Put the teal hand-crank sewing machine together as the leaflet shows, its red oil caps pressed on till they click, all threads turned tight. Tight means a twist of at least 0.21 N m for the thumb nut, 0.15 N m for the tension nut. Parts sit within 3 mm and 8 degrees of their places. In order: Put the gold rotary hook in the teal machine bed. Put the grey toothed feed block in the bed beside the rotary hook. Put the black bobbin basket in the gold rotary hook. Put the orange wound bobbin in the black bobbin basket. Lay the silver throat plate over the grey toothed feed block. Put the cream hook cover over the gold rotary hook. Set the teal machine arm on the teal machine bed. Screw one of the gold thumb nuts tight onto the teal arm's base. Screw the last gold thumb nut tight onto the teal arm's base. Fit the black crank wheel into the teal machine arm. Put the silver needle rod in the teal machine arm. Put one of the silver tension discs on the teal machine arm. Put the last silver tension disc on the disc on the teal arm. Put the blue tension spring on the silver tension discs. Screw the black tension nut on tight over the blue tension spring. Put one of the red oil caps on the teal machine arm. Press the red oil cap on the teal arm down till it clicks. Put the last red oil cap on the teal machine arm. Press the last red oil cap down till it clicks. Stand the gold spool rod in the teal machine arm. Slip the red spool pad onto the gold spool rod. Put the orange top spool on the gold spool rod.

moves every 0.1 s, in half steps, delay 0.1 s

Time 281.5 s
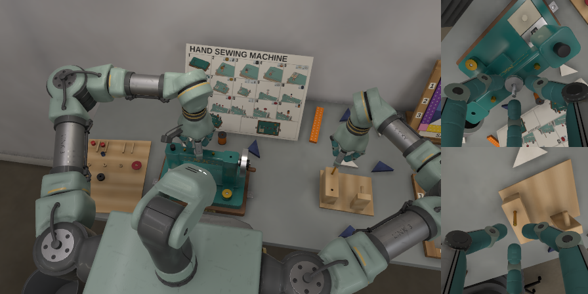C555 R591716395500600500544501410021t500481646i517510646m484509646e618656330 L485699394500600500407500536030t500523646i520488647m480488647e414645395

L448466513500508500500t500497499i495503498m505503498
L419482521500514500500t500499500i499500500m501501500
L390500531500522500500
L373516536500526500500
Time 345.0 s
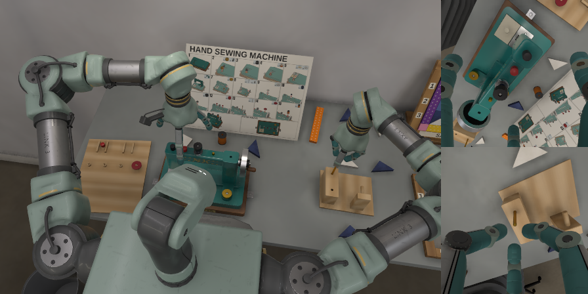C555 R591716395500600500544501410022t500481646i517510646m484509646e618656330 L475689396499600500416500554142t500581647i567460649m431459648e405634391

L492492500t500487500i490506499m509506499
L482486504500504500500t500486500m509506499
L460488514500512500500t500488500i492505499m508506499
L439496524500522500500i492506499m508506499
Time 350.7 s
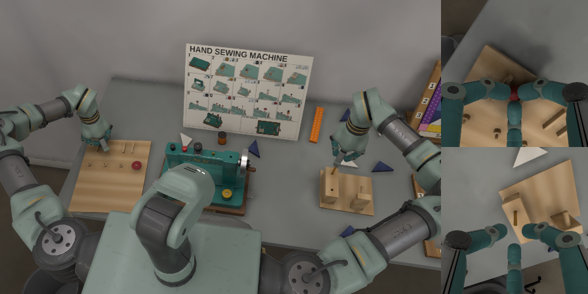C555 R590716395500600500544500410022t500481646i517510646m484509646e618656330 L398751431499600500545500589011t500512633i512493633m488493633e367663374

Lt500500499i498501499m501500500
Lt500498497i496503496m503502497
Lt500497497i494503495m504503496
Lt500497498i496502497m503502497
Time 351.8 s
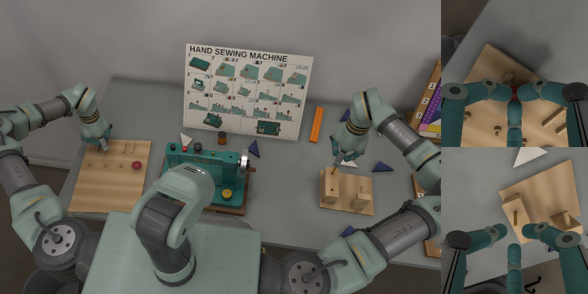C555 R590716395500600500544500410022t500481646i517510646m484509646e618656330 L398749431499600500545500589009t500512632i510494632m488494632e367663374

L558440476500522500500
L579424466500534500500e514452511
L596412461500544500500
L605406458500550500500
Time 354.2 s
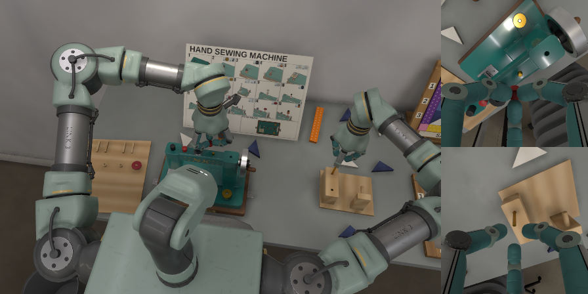C555 R591716395500600500544501410022t500481646i517510646m484509646e618656330 L495696393499600500594501466009t500512632i510494633m489494632e425626391

hold
hold
Li498503499
hold
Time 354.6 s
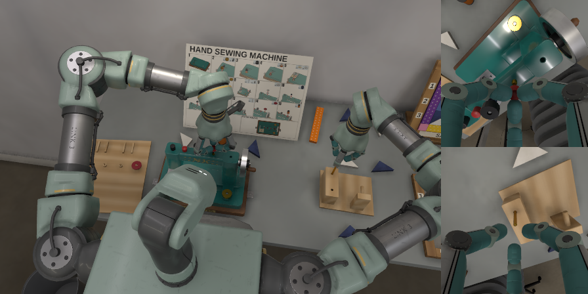C555 R591716395500600500544501410022t500481646i517510646m484509646e618656330 L496699393500600501593501464009t500512632i510494633m489494632e427628392

hold
hold
hold
L496498499
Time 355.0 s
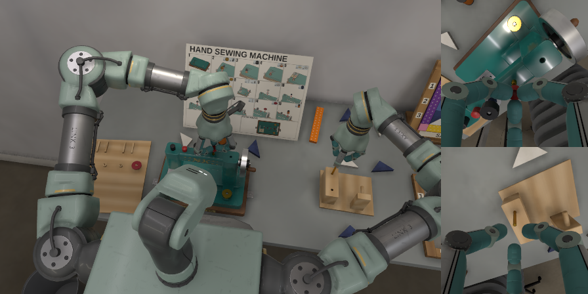C555 R591716395500600500544501410022t500481646i517510646m484509646e618656330 L496699393500600501593500464009t500512633i511495633m489494632e427628392

hold
L496498499
L496498499i497501497
hold
hold
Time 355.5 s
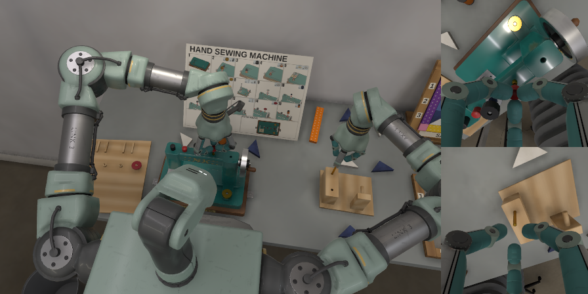C555 R591716395500600500544501410022t500481646i517510646m484509646e618656330 L496699393500600501593500464009t500512632i511495633m489494632e427628392

L496506496
L494514494
L494520494
L494522497
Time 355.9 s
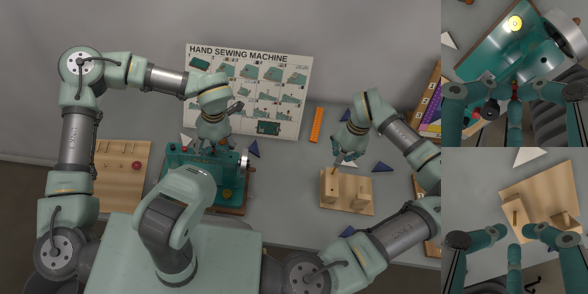C555 R591716395500600500544501410022t500481646i517510646m484509646e618656330 L496701393500600501593500464009t500512632i511495633m489494632e426629393

L494520497
L496516499
L497508497
L497504497i496501498m504504497
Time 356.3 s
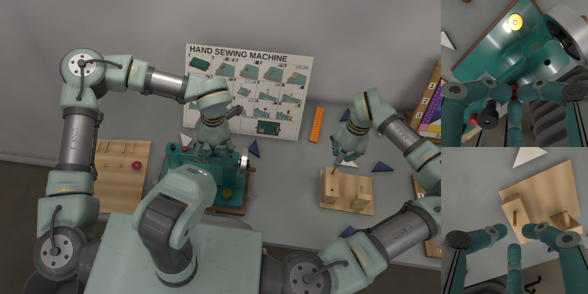C555 R591716395500600500544501410022t500481646i517510646m484509646e618656330 L496704393500600501593500464009t500512632i511495633m489494632e426631393

hold
hold
hold
L497500497t500494496i491503495m507505494
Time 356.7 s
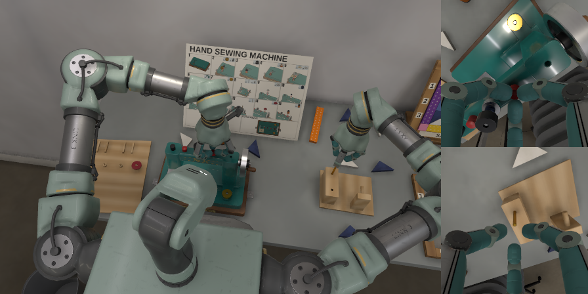C555 R591716395500600500544501410022t500481646i517510646m484509646e618656330 L496704393500600501593500464009t500512632i511495633m489494632e426631393

L497504497i491504495m508505494
Lt500498499i497501498m503502498
Lt500501500i501500500m499500500
Lt500502500i502499500m498499500
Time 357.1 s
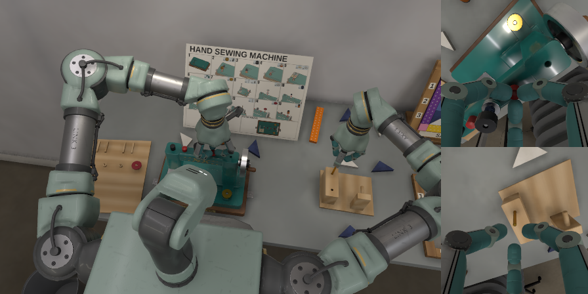C555 R591716395500600501544501410022t500481646i517510646m484509646e618656330 L496705393500600501593500464009t500512632i511494633m489494632e426632393

Lt500504500i504498500m496498500
Lt500505500i504497500m496497500
Lt500504500m497498500
hold
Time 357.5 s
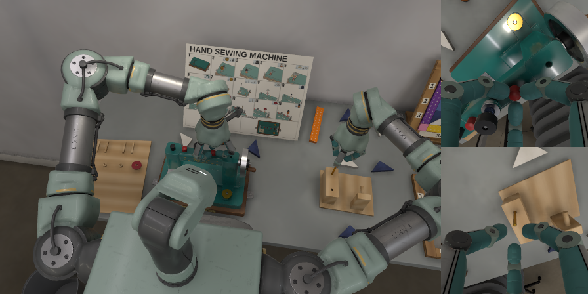C555 R591716395500600500544500410022t500481646i517510646m484509646e618656330 L495705393500600501593500465017t500517632i515492632m485493632e426632393

Lm499499501
Lm500499501
hold
L497496500499500499500
L496494499t500496500i496502500m504502500
L496488499t500495500
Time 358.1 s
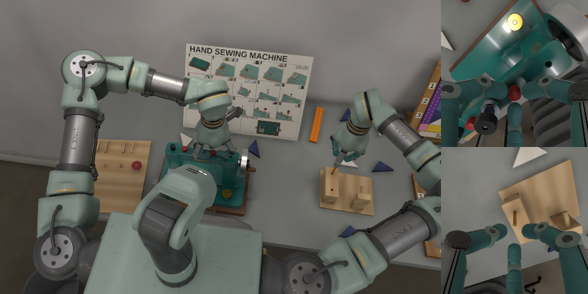C555 R591716395500600500544501410022t500481646i517510646m484509646e618656330 L496705393500600500593500464020t500518632i516491632m484491633e426632393

L497484497i496502500m504502500
L497484497t500496500i496502500m505502500
Lt500496500i496502500m504502500
L499498499t500496500i496502500m504503500
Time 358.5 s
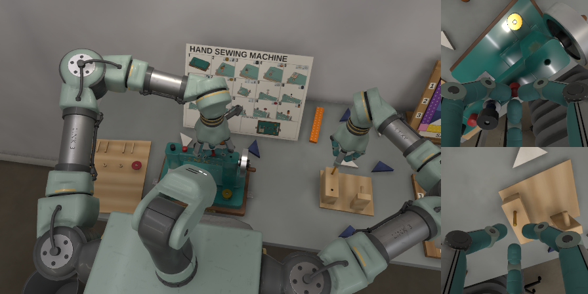C555 R591716395500600500544501410022t500481646i517510646m484509646e618656330 L495703393500600500594500465009t500512632i511494633m489493633e426631393

L499504499t500496500i496502500m504503500
L499506499t500496500i496502500m504503500
L497504497t500496500i496503500m505502500
Lt500499500i499501500m501500500
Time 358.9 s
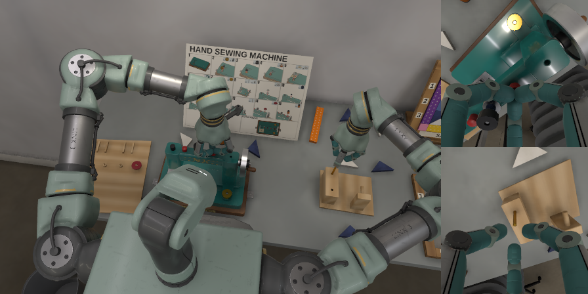C555 R591716395500600500544501410022t500481646i517510646m484509646e618656330 L496704393500600500593500465000t500508633i507496633m493496633e426631393

Lt500492495i490506492m511506492
Lt500485488i481511481m519511481
Lt500480483i476514473m525514473
Li476514474
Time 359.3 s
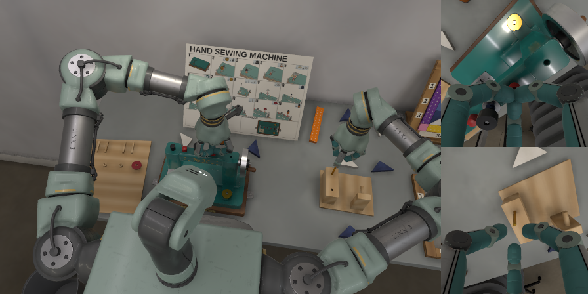C555 R591716395500600501544501410022t500481646i517510646m484509646e618656330 L496704393500600500593500465000t500506632i506497632m495497632e426631393

L497504497t500483485i477513476m523513476
L497508497t500483485
L497512497
L496518499
L496522499
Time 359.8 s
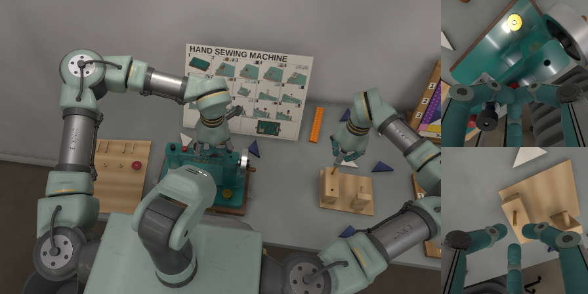C555 R591716395500600501544501410022t500481646i517510646m484509646e618656330 L496704393501600500593500464000t500506632i506497631m495497632e426632393

L496526499
L496528499
L496530499
L496532499
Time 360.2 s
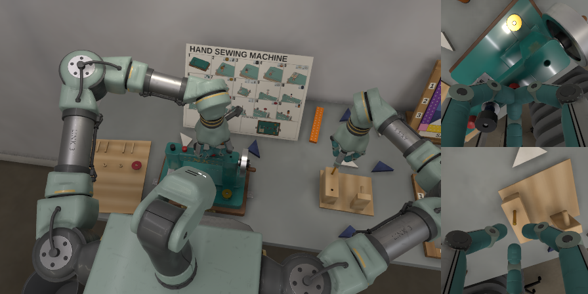C555 R591715395500600501544501410022t500481646i517510646m484509646e618656330 L496704392501600501593499464000t500506631i506497631m495497631e426632393

Li477513477
hold
Lt500483486
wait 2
L496522499
L496510499
L496492499
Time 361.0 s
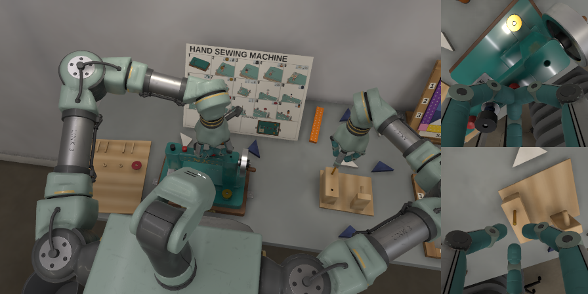C555 R591716395500600501544501410022t500481646i517510646m484509646e618656330 L496704392501600501593499464000t500506631i506497631m495497631e426632393

L496470499
L496448499
L497430497
L497434494
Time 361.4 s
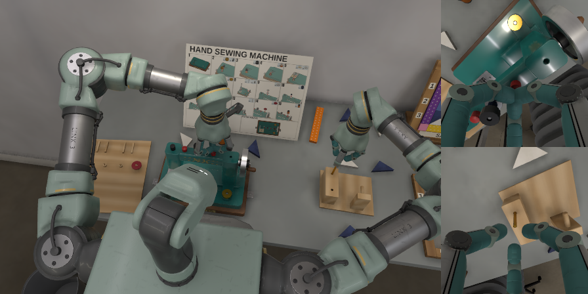C555 R591716396500600500544500410022t500481646i517510646m484509646e618656330 L496700393500600500593500464000t500506632i506497631m495497632e426630393

L497448494
hold
L499484499
hold
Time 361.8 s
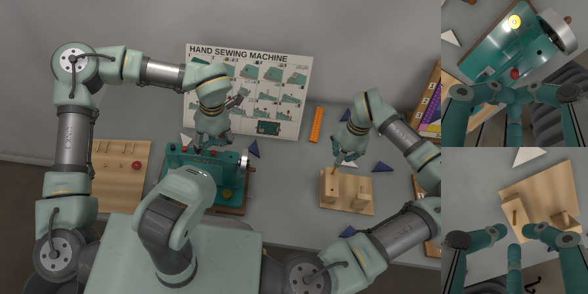C555 R591715395500600501544501410021t500481646i517510646m484509646e618656330 L495693392500600500593500465000t500506632i506497631m495497632e425625391

Lt500486488i480511481m520511481
L497498497t500490492i485508487m515508487
Lt500494495i490505492m510505492
Lt500498498i495501497m505501497
Lt500501499i499499499m501499499
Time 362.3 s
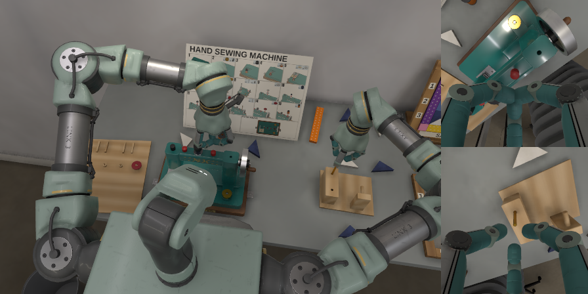C555 R591716395500600500544500410022t500481646i517510646m484509646e618656330 L496693393500600500593500464000t500506632i506497632m495497632e425624391

Lt500504502i502498502m498498502
Lt500518511i513492511m488492509
Lt500540518i538478519m462478519
Lt500557516i558466514m442466514
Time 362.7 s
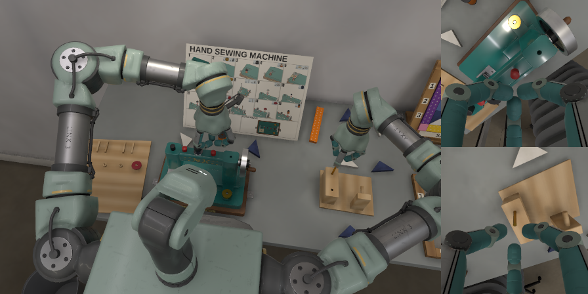C555 R591716395500600500544501410022t500481646i517510646m484509646e618656330 L495693393500600500593500464014t500517639i512493638m489493637e425624391

Lt500553505m450471507
Lt500536497i534481496m466481496
Lt500520495i516491495m484491495
Li507496497m493496497
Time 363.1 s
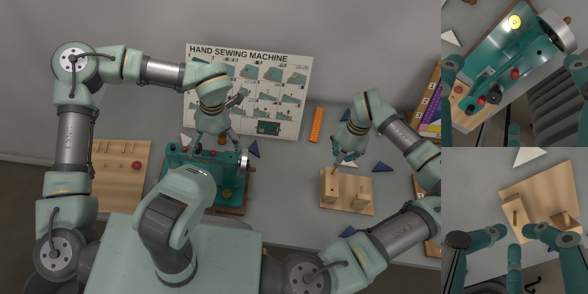C555 R591716395500600500544501410022t500481646i517510646m484509646e618656330 L495693393500600500593500464138t500576648i567461649m433461649e425624391

hold
hold
R497506497 L492490500t500487500i493505500m507505500
R497516497 L482484507i490506500m511507500
